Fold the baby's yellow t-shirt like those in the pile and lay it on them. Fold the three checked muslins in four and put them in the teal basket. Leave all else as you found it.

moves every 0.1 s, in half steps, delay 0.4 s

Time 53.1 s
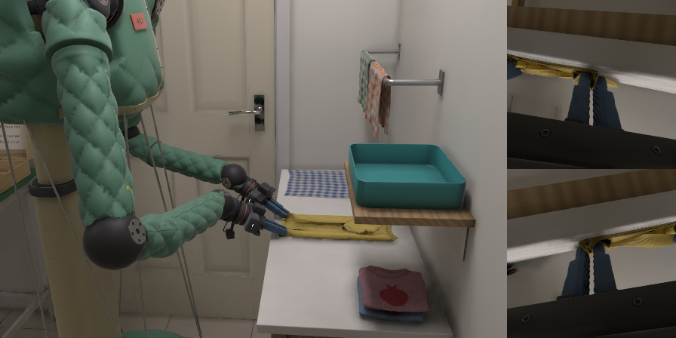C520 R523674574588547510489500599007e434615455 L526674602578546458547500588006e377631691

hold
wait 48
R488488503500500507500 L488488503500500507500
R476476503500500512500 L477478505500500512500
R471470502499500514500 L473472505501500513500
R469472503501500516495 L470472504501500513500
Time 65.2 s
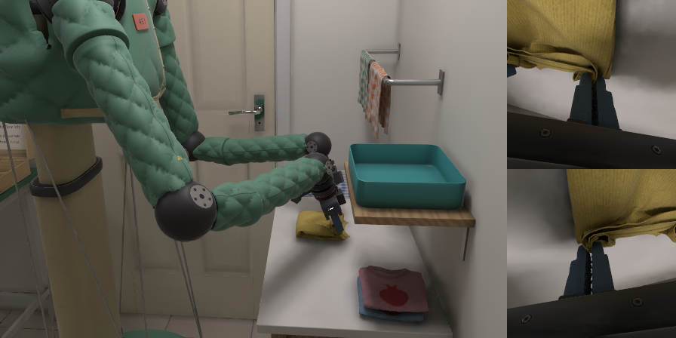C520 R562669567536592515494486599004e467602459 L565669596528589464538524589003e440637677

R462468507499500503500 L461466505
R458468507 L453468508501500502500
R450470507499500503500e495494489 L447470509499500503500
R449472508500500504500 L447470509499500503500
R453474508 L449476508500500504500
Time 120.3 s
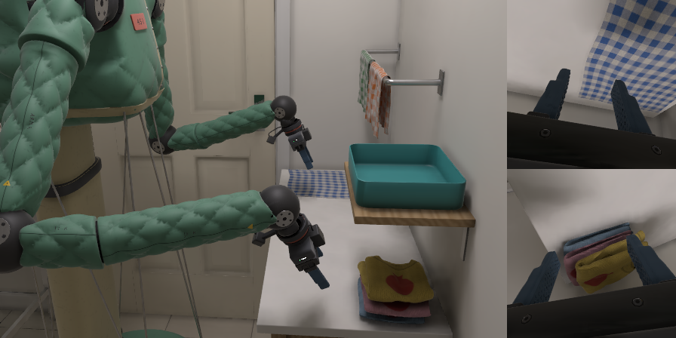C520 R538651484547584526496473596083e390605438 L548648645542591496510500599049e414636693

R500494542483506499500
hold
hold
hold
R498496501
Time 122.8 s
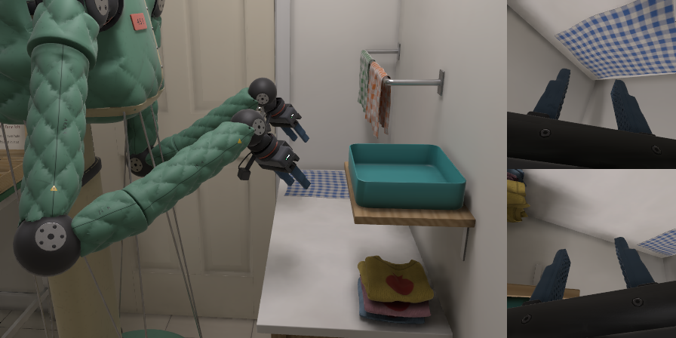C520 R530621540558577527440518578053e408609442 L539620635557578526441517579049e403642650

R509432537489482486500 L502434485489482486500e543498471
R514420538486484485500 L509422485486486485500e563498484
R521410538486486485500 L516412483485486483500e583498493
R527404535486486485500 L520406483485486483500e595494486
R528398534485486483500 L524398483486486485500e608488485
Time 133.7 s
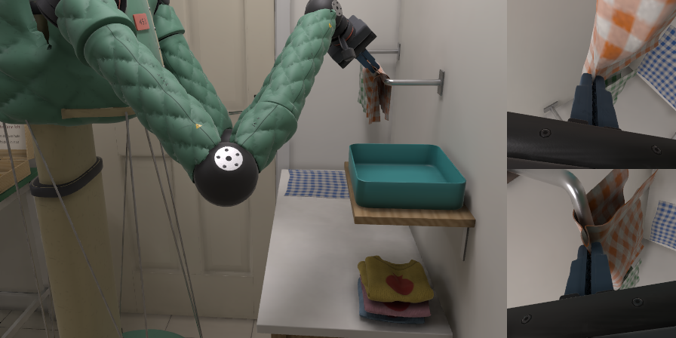C520 R581554568568564536429570507003e487582456 L586554615568564536430571507002e479621620

hold
hold
hold
hold
hold
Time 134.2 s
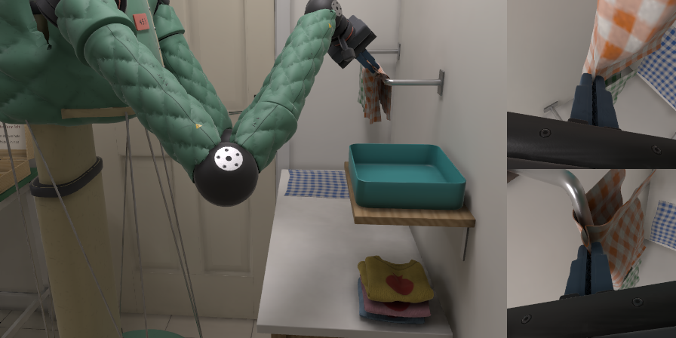C520 R581554568568564536429570507003e487582456 L586554615568564536430571507002e479621620

hold
hold
hold
hold
hold
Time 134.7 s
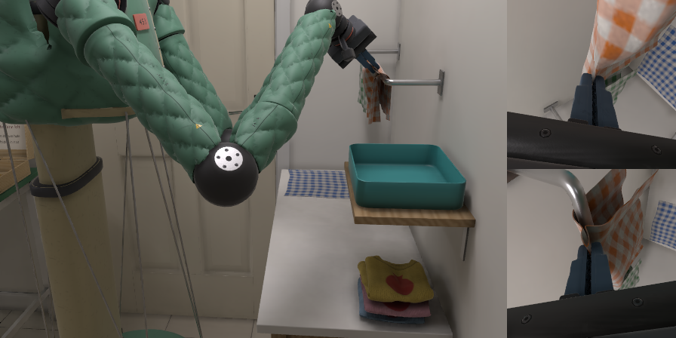C520 R581554568568564536429570507003e487582456 L586554615568564536430571507002e479621620

hold
hold
hold
hold
hold
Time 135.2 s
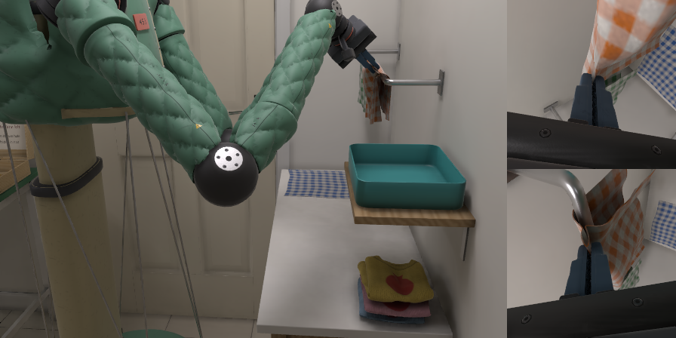C520 R581554568568564536429570507003e487582456 L586554615568564536430571507002e479621620

hold
hold
hold
R486464504499500494500 L480462505500500496490
R474432507498500489500 L465430508499500491500
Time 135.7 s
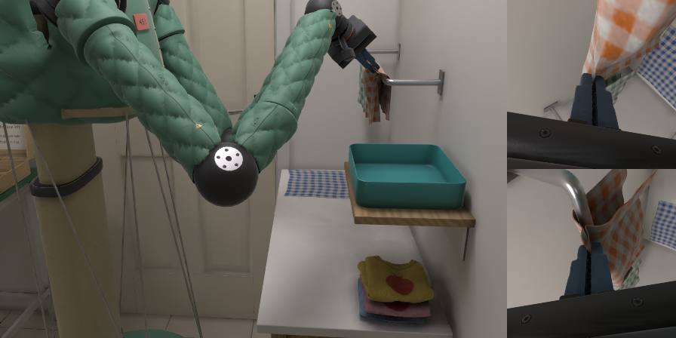C520 R581554568568564536429570507003e487582456 L586554615568564536430571507002e479621620

R465420508498500489500 L458420507498500489500e526482493
R465428508498500489500 L459430509500500488500e523486500
R466440509498500489500 L462440511499500487500e519490500
R469450510500500488500 L467450511498500489500e513492499
R469460510499500487500 L469458510498500489500
R468466508497500488500 L469464510500500488500
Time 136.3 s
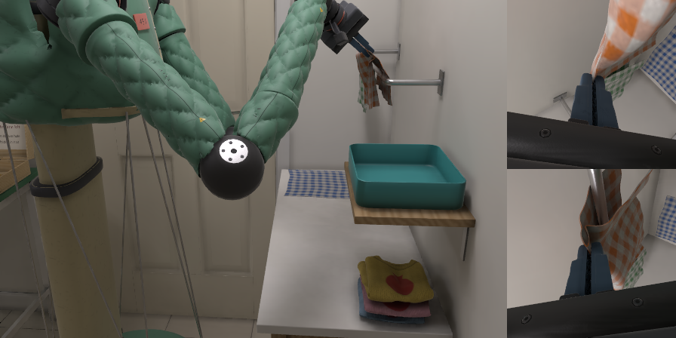C520 R576542568572560535434575507003e490578456 L579542616572560535434575507002e482619619

R466476509498500489500 L470474512499500487500
R465480512498500489500 L471482513498500489500
R466490517499502494500 L471492518
R466500521500504500500 L474502523502504499500e491512520
R463514532500506504500 L476514534502506503500e488516526
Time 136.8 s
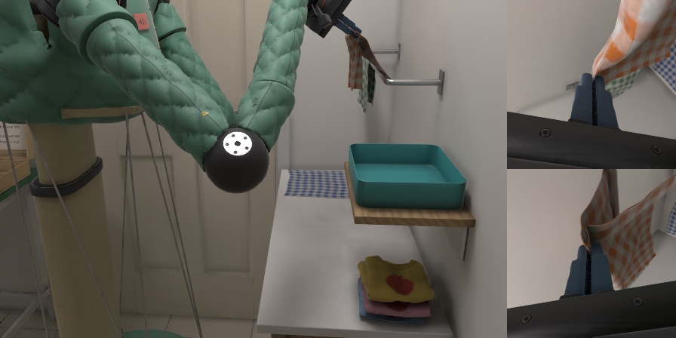C520 R568531570578552534443582506003e492575455 L571531618578552534443582506002e485617619

R464526541501508509500 L478526540501508509500e482518525
R468532536502510511500 L486534530500510512500e477516519
R467540527502514511500 L492540517502512511500e469520519
R469554519504518510500 L498552504504518510500e459526521
R472566512504520510500 L503564498504520510500e449532524
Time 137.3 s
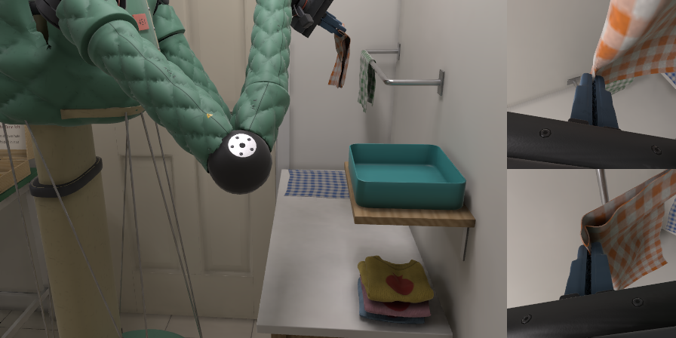C520 R559532575580551532444582508003e494577459 L565532623580551532444583508002e481621623

R472580512504522510500 L509580495504522510500e438536529
R474588511504522510500 L511590495503522508500e433536532
R476600510504522510500 L514600496503522508500e429536537
R477604509502522511500 L516602495504524510500e433530539
R481600507502522511500 L516600492504522510500e440524540
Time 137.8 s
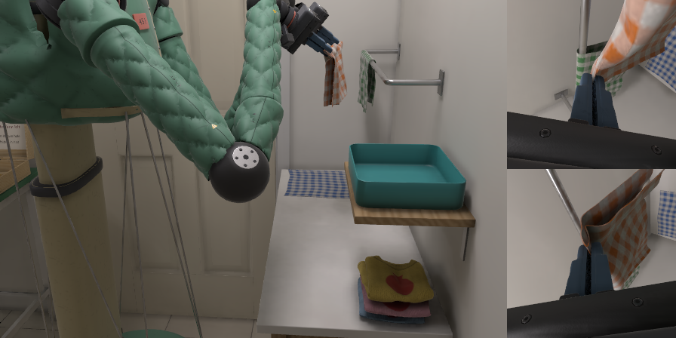C520 R552546580579558522438576519003e493585468 L564546626578558522438576519002e472627628

R483600503504522510500 L518600491504522510500e445520541
R487592501504522507500 L518592491504522510500e458516538
R491586501504522507500 L516586492504522507500e467512537
R496580500505520509500 L517580489504522507500e475510536
R497576499505520509500 L519576486506522506500e484504536
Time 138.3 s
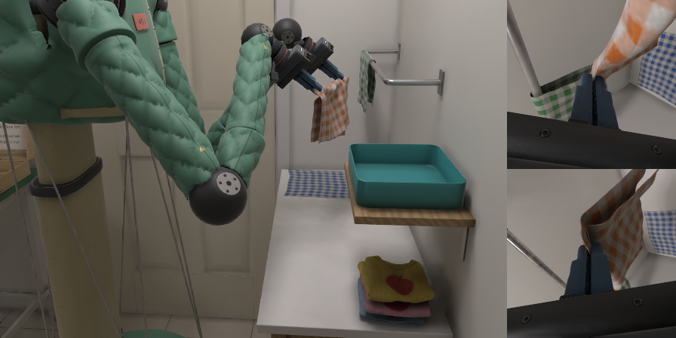C520 R547573582576565508437570534003e482600473 L569573623576564508437570533002e453636638

R496574498506520506500 L520572483506520506500e489502532
R496574498506520506500 L521574480506520506500
R496572498506520506500 L520572476506522506500
R499568498506520506500 L521570473506522506500
R499572498508522505500 L524570471507522507500
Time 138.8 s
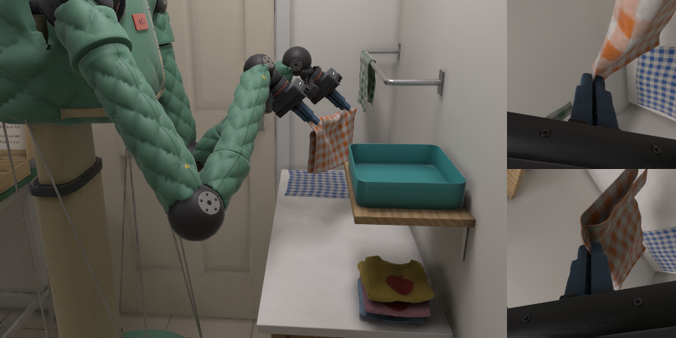C520 R545596582572570497440564549003e470611477 L574596620572569497441564549002e443639647

R501570497508522505500 L527568467507520507500
R502568496507520507500 L527566464506520506500e526494519
R504564495507520507500 L526564463508522505500
R504562495506520506500 L526562463506522506500
R504558495505520504500 L527556464506520506500
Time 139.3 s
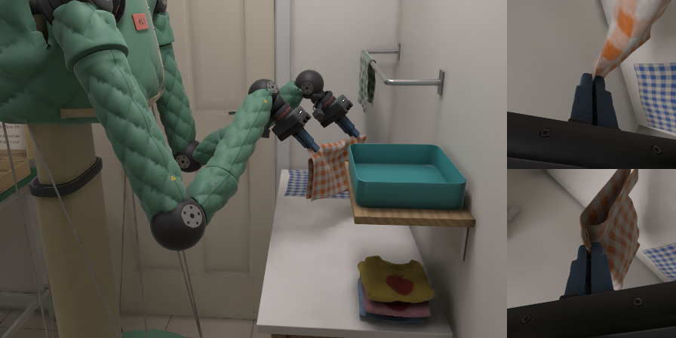C520 R545616581566574488448557564003e459619481 L581615613566574488448557563002e442639654

R502534496504512502500 L515534479
L504508491
L497496499500502500500
hold
R498498501
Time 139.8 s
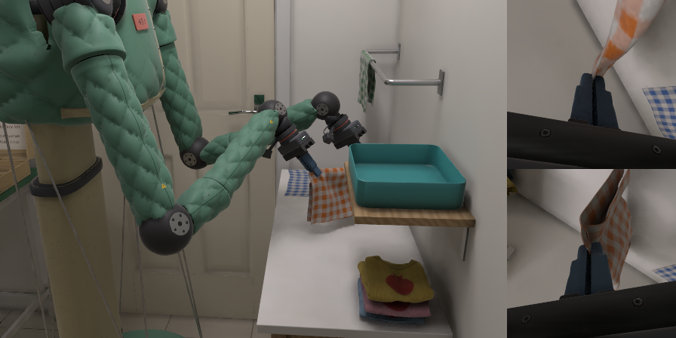C520 R547633579559578481457551575003e451625487 L589633603559578481457550575002e448638658

hold
hold
L499498498
R499498498 L498498497
hold
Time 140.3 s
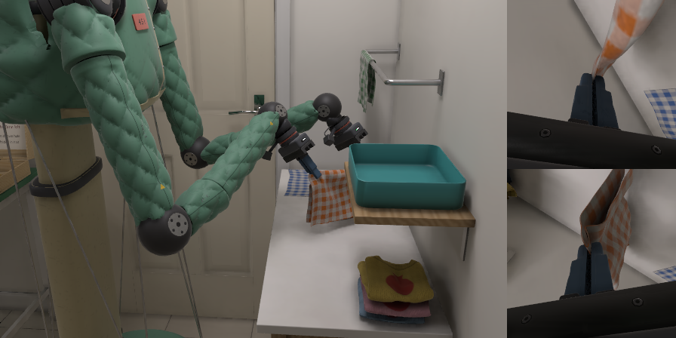C520 R547634579559578481458550575003e450626488 L589633603559579481458550576002e448638658

hold
hold
hold
hold
hold
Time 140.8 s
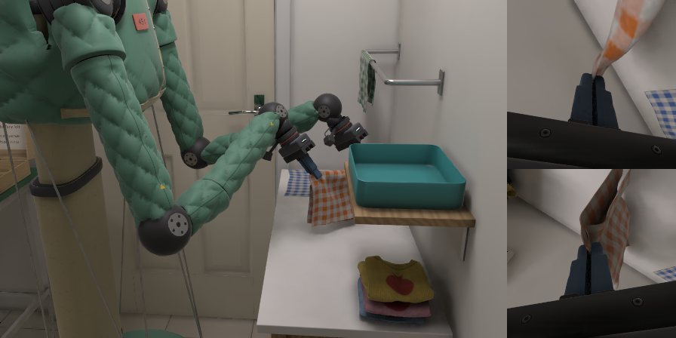C520 R547634579559578481458550575003e450626487 L589633602559579481458550576002e449638657

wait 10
R497500502 L497500502
R491514512499502498500 L491512512497500499500
R486528523496500498500 L486528523495500496500
R481536530493500497500e502506518 L481536530494500494500
R481534530493500497500 L481536530495500496500
R481536530493500497500 L482536532493500497500
R481536530495500496500 L481536530493500497500
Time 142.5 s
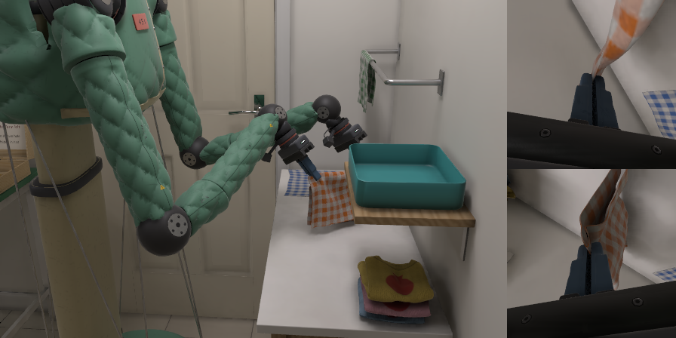C520 R546636581559578480458551575003e450626488 L588635604559578480458551575002e447638658

R479534531495500496500 L481532530492500495500
R479532534492500495500 L479532531492500495500
R479532534492500495500 L479532534495500496500
R481532533493500497500 L479534534495500496500
R479532531493500497500 L481532533492500495500
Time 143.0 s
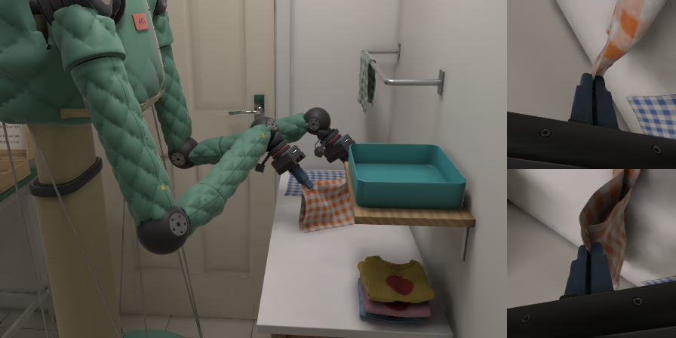C520 R542646589562575476460556572003e448629493 L584645612562575476460557572002e436640664

R479532531495500496500 L479532531492500495500e473496533
R478532533495500496500 L479530531493500497500e474496535
R479528531493500497500 L479528531495502496500e476496529
R479530531493500497500 L479530531493502497500e475496527
R481530533495500496500 L479530534493500497500e475496527
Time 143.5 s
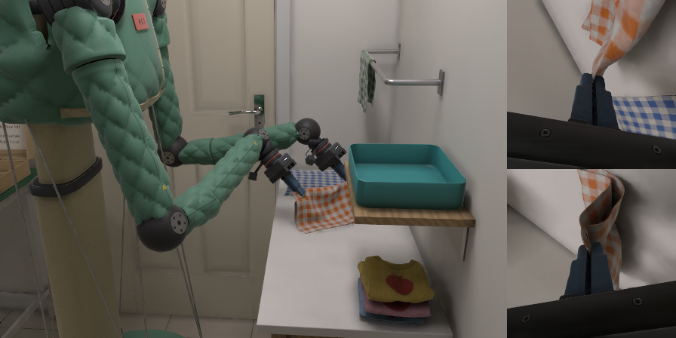C520 R537655598564571471462562568003e446631501 L579655621565571471462563568002e425640671

R479528534495500496500 L479528534495500496500e476494529
R478528533495500496500 L479526531495500496500e477494528
R479524531496500498500 L480524529495500496500e481494526
R482524528496500498500 L480526529495500496500e482494528
R484520524496500498500 L484520527496500498500
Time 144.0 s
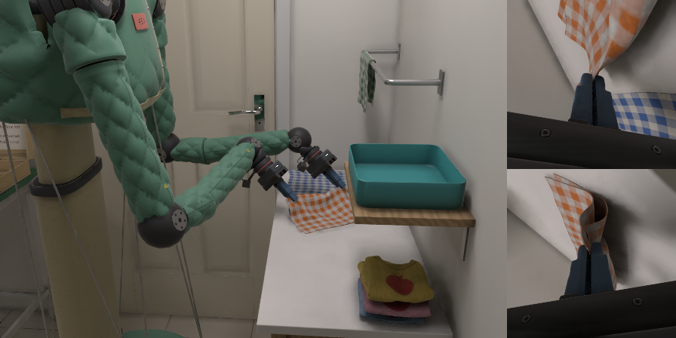C520 R532664607566567467464567565003e445633509 L574663630566567467464567565002e417639680

R484518524496500498500 L486518523496500498500
R485516521496500498500 L487516520496500498500
R487512517 L487512517
R492506510e507498512 L490506511
hold
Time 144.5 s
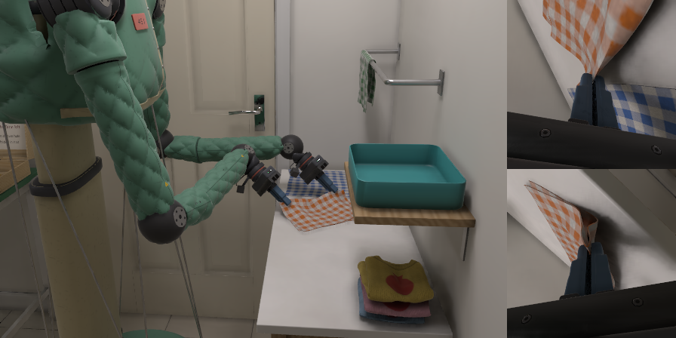C520 R527671615568564464466571562003e443635517 L569670638568564464466571562002e410637687

R499498498
hold
hold
hold
R496498498
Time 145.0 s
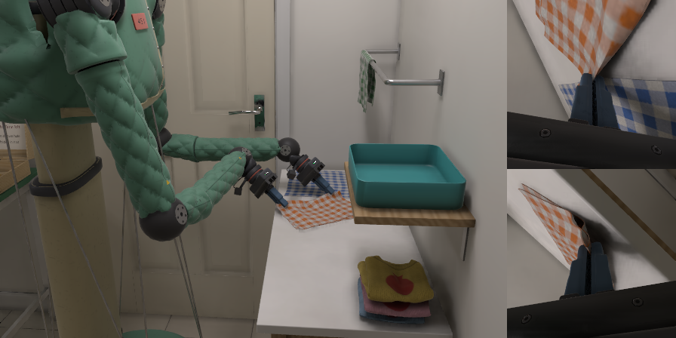C520 R526674618568563463466572561003e443635520 L567673642569563464466572561002e407636690

L498496497
R498496497
R498496497
hold
hold
R497496499500500500505 L497496499500500500510
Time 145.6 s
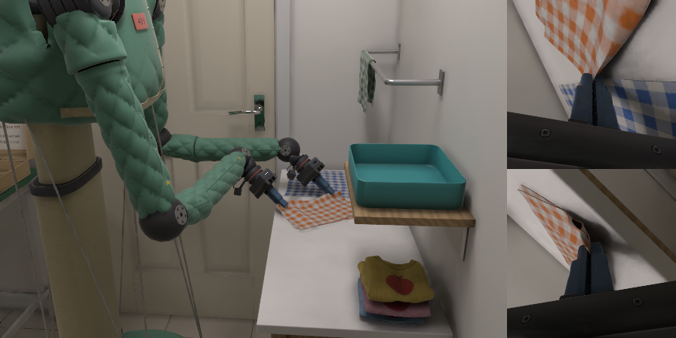C520 R525674618568563464466572561003e443635520 L567673641569563464466572561002e407636690

L497496499500500500506
R499496498499500498505 L497496499500500500509
R498496501
R498494501500500500504 L497494499500500500508
R497494502 L497492502
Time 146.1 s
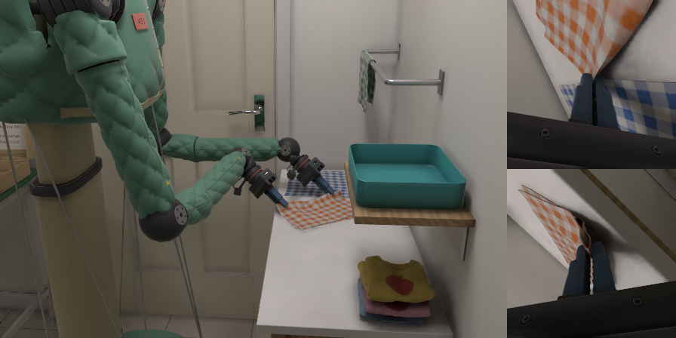C520 R525673618568563464466572561005e443635520 L567673641569563464466572561004e407636690

R493492504 L494490506
R487486517503500501500 L487486517503500501500
R482480528504500502503 L482480528
R479474531504500502500 L479472531503500501500
R481468530504500502507 L481468530506500501510
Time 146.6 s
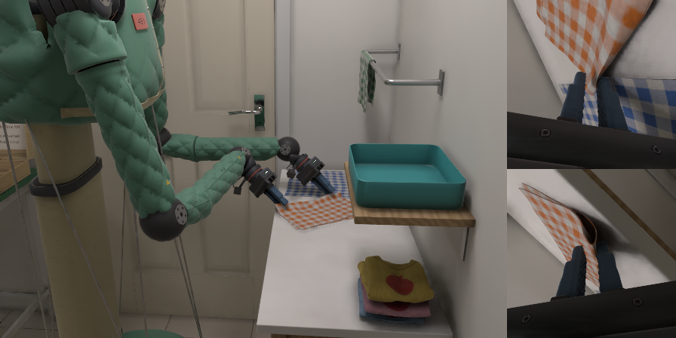C520 R525673618568563463466572561014e443635521 L567672642568563464466572561015e407636690

R487462520510500505500 L485462518513500506500
R494456509521500511509 L494456509519500512518
R495446503526500512500e495500491 L498444504525500513500
R497442502525500513500e499500494 L497440502525500513500
R497462499515500509500 L497460502517500508500
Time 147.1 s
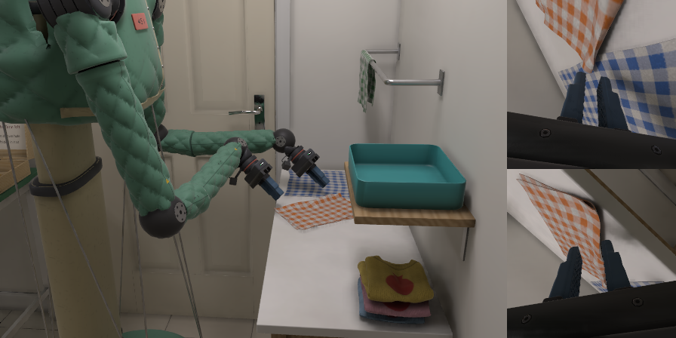C520 R521667626567566466465569563024e442636526 L563667649568565466465569563019e403634696

R498484501
L498496501501500502500
hold
R496498498
hold
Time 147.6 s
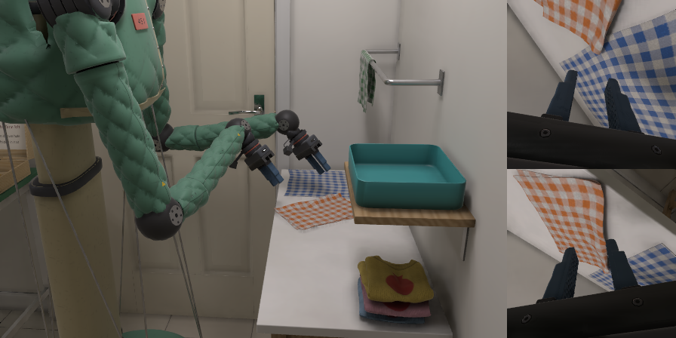C520 R520656627560577479458553574033e440637524 L562656651561577479459553574033e409634697

hold
R498498497 L498496497
L498496497
L498498497
hold
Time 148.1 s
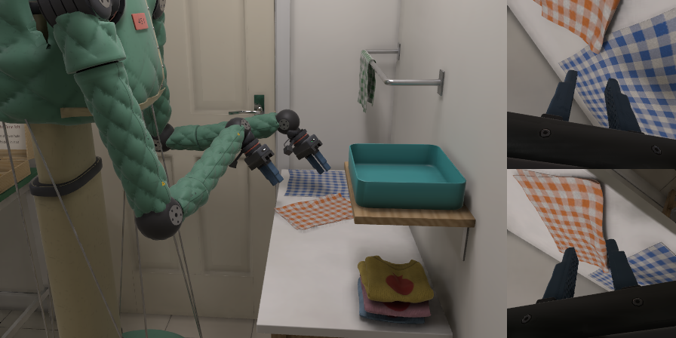C520 R520656627560577478459553574033e440637524 L562656651560577478459553574033e410634697

hold
hold
R502492473506488506500 L519500481508496502500
R507486446509474511503 L537504465516494507497
R509484431511470514500 L547506454520494509500
R509486435512470516505 L544508457520492509500
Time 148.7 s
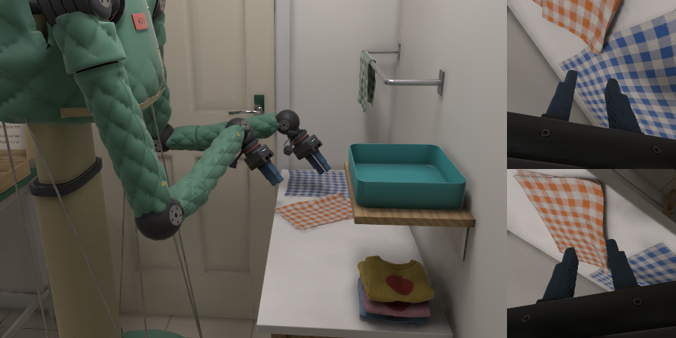C520 R520656627560577478459553574033e440637524 L562656650560577478459553574033e410634697

R506488445511470514500e513478410 L540510461520492509500
R505488447511468514500e517472410 L536510464520492509500
R507492454511470514500e516472420 L532510468517492508500
R507494454508472514500 L530512465517494508500
R508494455506474513500 L529514463517496508500
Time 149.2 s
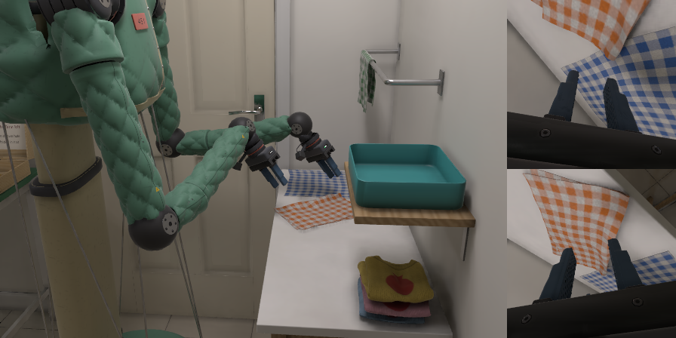C520 R522654615555584496440543568038e440634506 L571658643556582491452541578030e423637686

R508494455503476512500 L528514462517496508500
R507498458501478513500 L526518465515496509500
R508498460500478512500 L524520466515496509500e558492464
R509498461500478512500 L521522466515496509500
R507498465503476512500 L521522469514496508497
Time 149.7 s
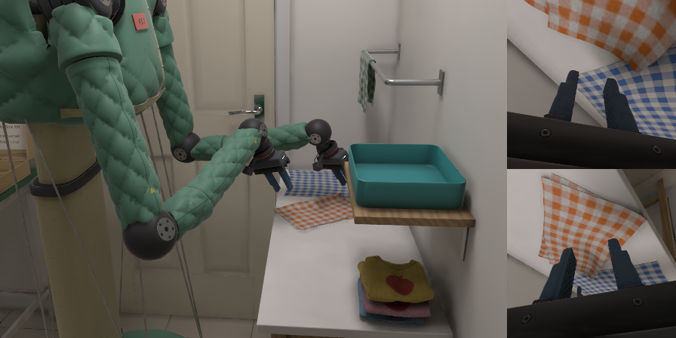C520 R524652602542589516419529551038e443627485 L581662633550586508445524580030e438638675

R509498469503476512500 L518524468515498509500
R507498472500478512500 L515524472512498509500
R504496483500486507500 L508514483509498506500
hold
hold
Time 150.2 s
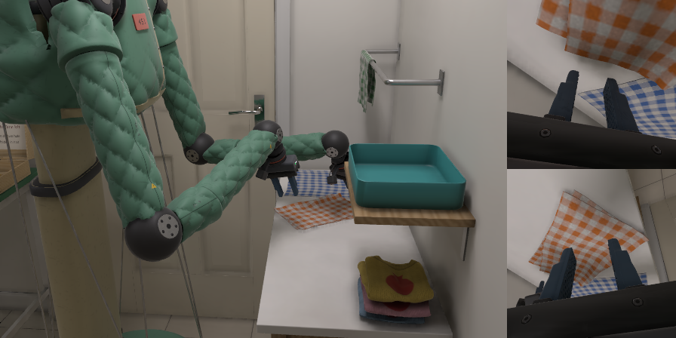C520 R527652592528593524408519534038e448620472 L588668624542588522441508580030e451636665

L497496502
hold
hold
hold
L498498501
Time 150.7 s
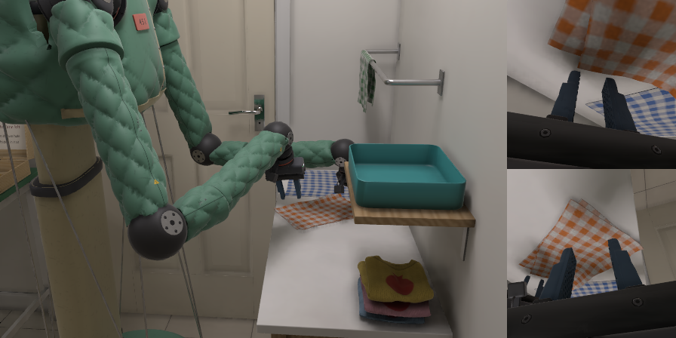C520 R528652588520594527404514524038e451616467 L590672620537588529440500580027e456635660

hold
R499498506 L497498507
hold
hold
L498498501
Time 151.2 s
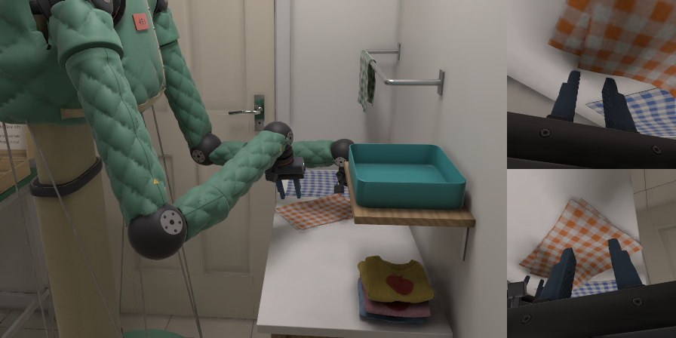C520 R528652588520594527404514524038e451616468 L590672620537588528440500580027e456635660

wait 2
L498500501
L499504503
L499506503
L499506503
L499508503
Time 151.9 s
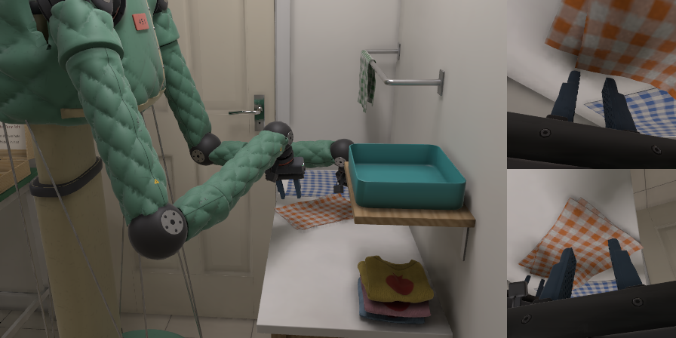C520 R528652589520594527404514524038e451616468 L590672621537588528440500580027e456635660

L499508503
L500506500
L500506500
L499504503
hold
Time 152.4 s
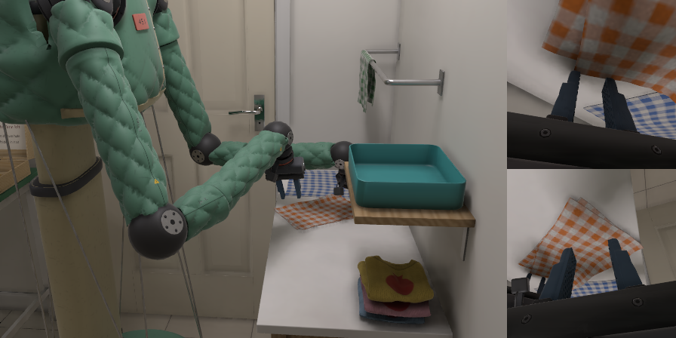C520 R528652589520594527404514524038e451616468 L590674621537588528440500580027e456635660

hold
hold
hold
L498500504500500500496
hold
L496502505500500500490
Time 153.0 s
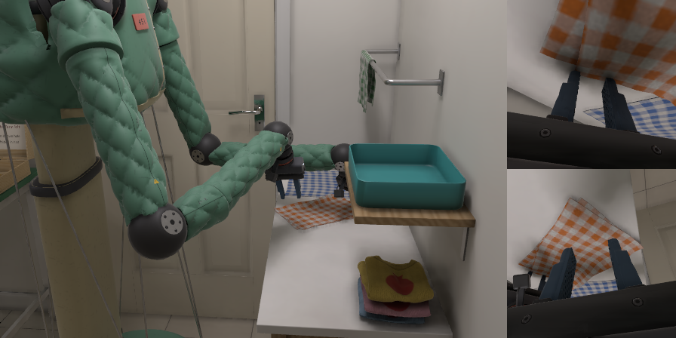C520 R528652588520594527404514524038e451616468 L590676621537588528440500580027e456635660

L496500505
L496500505499500498496
L496502505
L496502505500500500496
L496502505
L496502505498500501497
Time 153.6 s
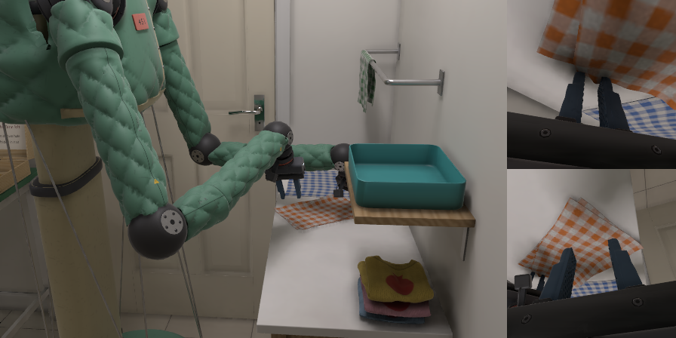C520 R528652589520594527404514524038e451616468 L590676622537588528440500580013e455635660

hold
L496502505500500500504
L496502505500500500495
hold
hold
